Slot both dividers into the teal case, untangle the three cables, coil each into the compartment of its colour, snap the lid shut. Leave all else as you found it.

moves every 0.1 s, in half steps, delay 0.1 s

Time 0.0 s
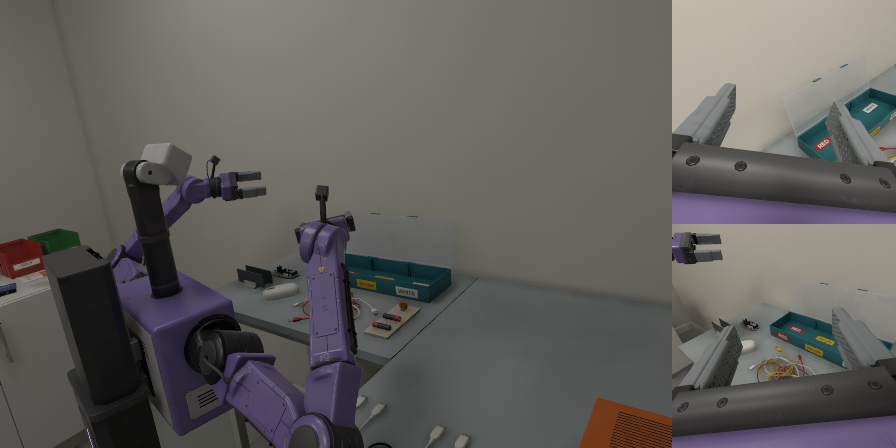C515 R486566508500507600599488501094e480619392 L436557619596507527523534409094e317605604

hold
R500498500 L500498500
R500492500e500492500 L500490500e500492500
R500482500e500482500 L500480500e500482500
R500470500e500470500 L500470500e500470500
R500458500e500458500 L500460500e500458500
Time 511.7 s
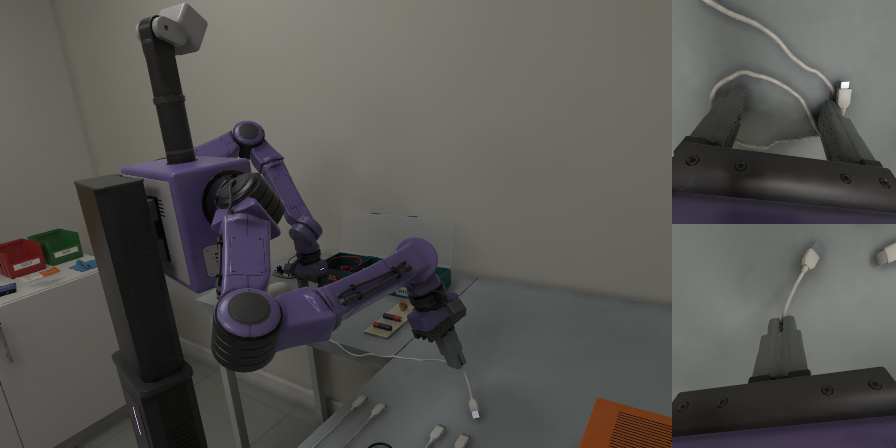C515 R542626445530595493419522446002e459572397 L469640560500600499437500578077e433521600

L511500487500642500500
L506500491500634500500
L504500495500602500500
L503500500500564500490
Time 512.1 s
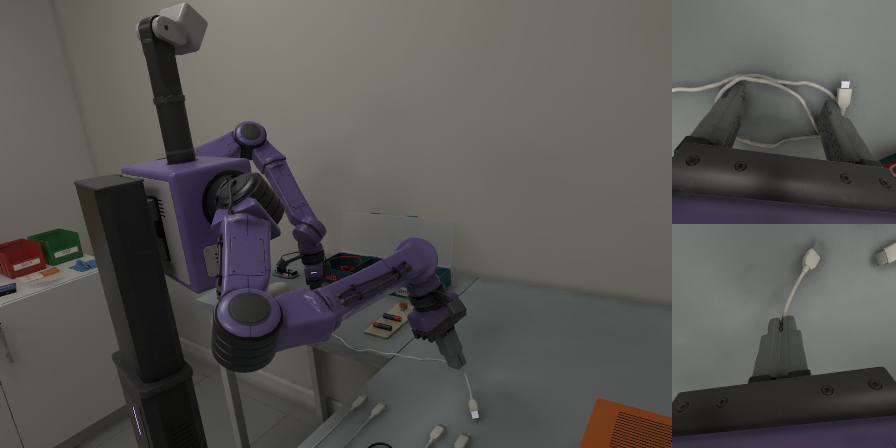C515 R542626445530595493419522446002e459571397 L471641558499600500507500600077e434522598

L502498506500518500500
L501496512500484500490
L501490514500466500495
L501484514500462500500
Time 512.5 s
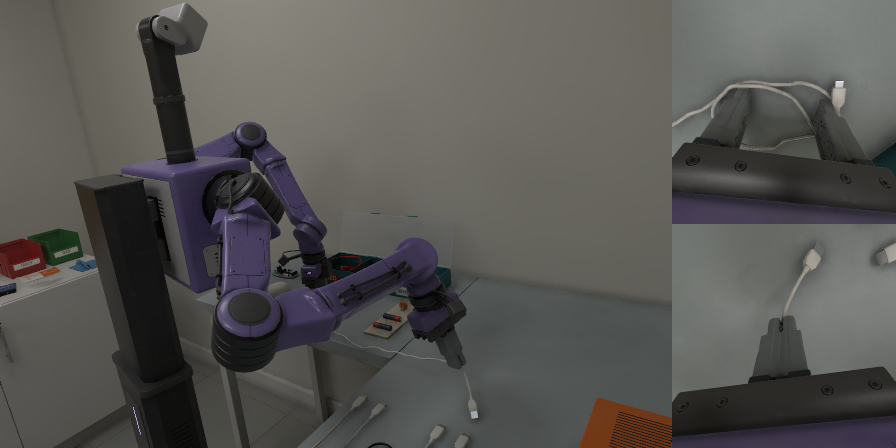C515 R542626445530595493419522446002e459571397 L472640559499600500529500596067e434522599

L498472511500464500500
L499458508500470500497e482466506
L499442506500478500500
L498434504
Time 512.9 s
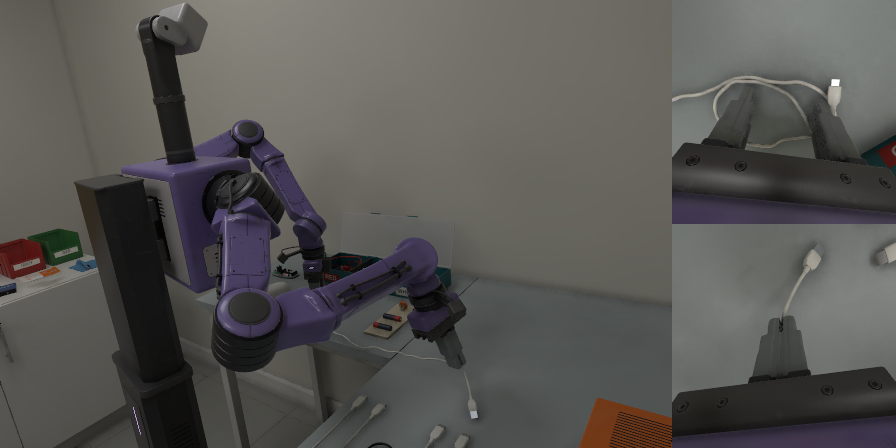C515 R542626445530595493419522446002e459571397 L472637561499600500510500600059e432520601

L498446501
hold
L500486500500500500500
hold
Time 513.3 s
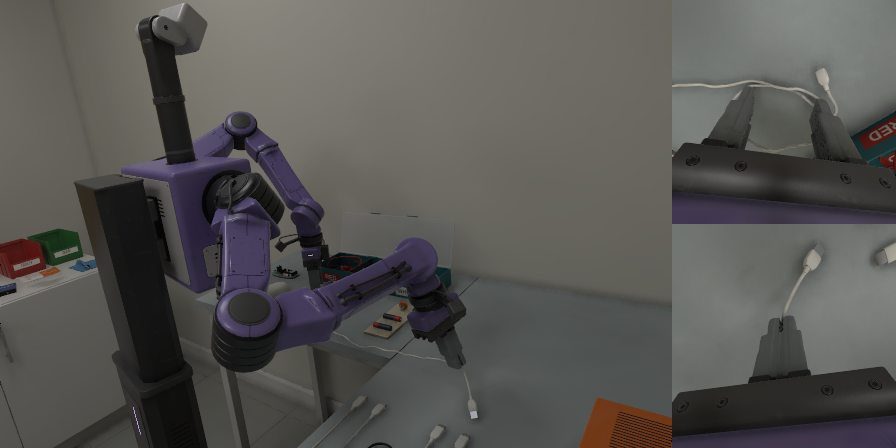C515 R542626445530595493419522446002e459571397 L472628561500600500505500600059e428514601

hold
hold
hold
hold
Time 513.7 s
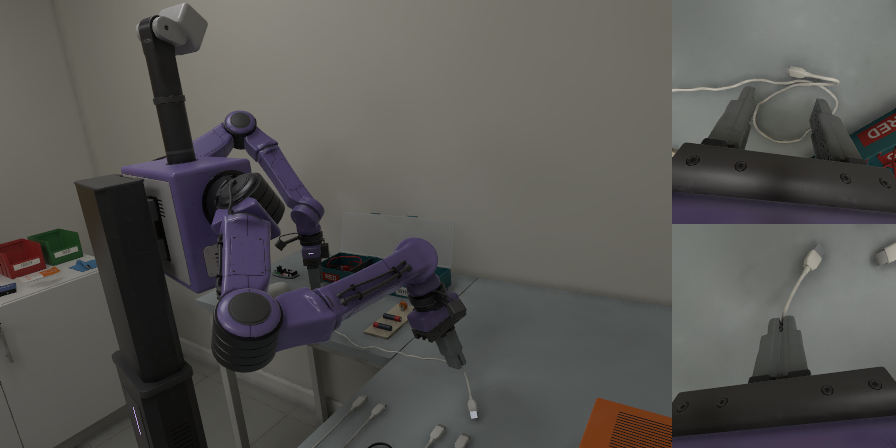C515 R542626445530595493419522446002e459571397 L472628561500600500505500600059e428513601

hold
hold
hold
hold
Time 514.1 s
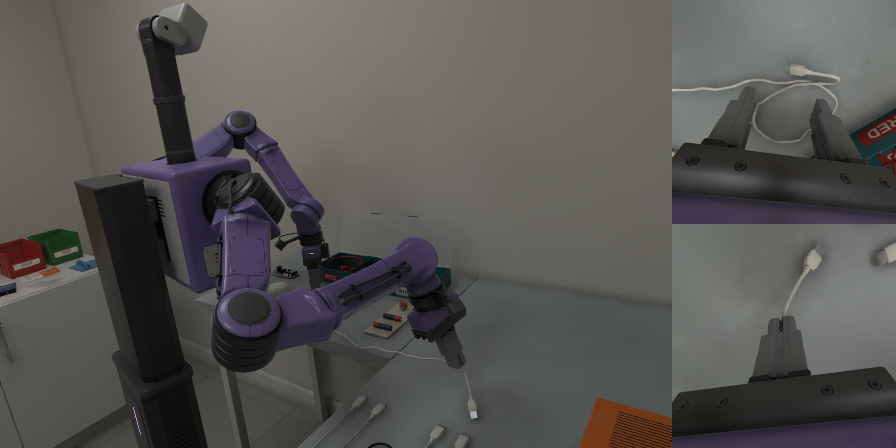C515 R542626445530595493419522446002e459571397 L472628561500600500505500600059e428513601

L501492502500456500500
L502484503502410499500
L504482502502374499500e497482492
L504484502500358500500e497482490
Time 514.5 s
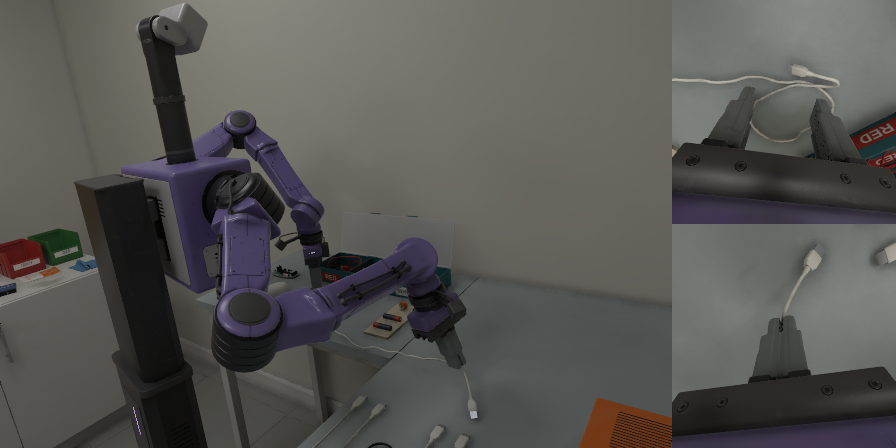C515 R542626445530595493419522446002e459571397 L472627561500600500488500599059e428513602

L504490502500354500500e501484487
L504492502500350500500e502488489
L505496504500350500500e502488489
L505496504500350500500
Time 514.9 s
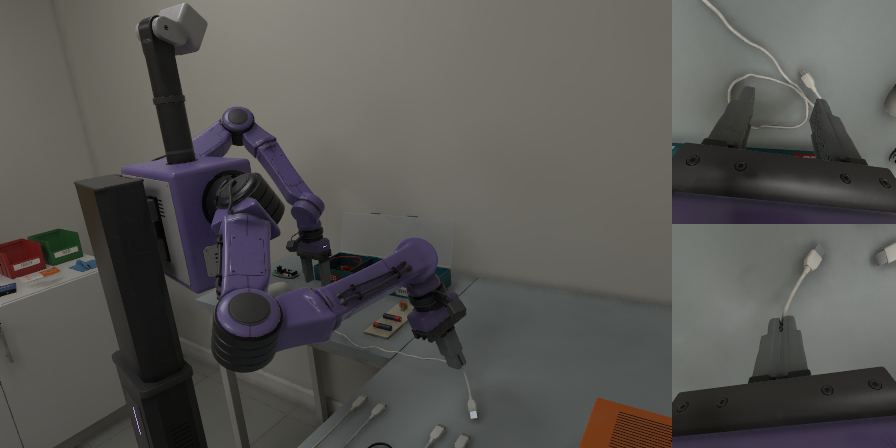C515 R542626445530595493419522446002e459571397 L473625562500600500422500563059e427510600

L505498504500350500500
L506498501500350500500e504488485
L506500501500350500500
L506500501500350500500
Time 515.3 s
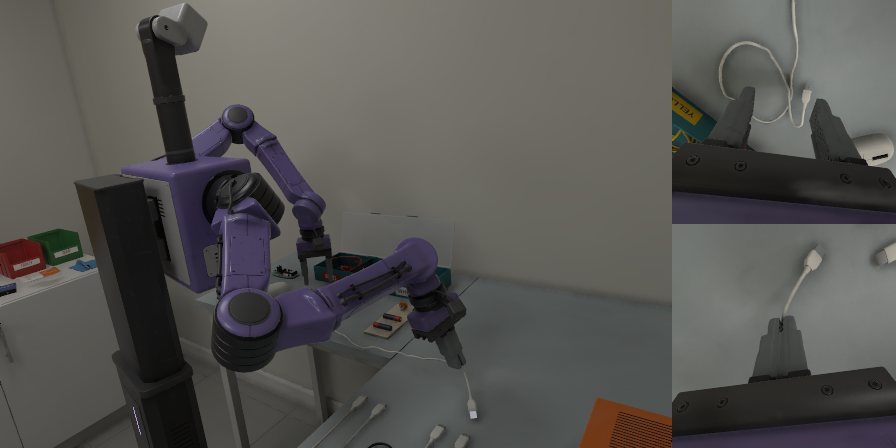C515 R542626445530595493419522446002e459571397 L473624562500600500401500488059e428509598

L504500502500350500500e507484475
L505500504502350499500
L505500504502350499500
L504500502502350499500
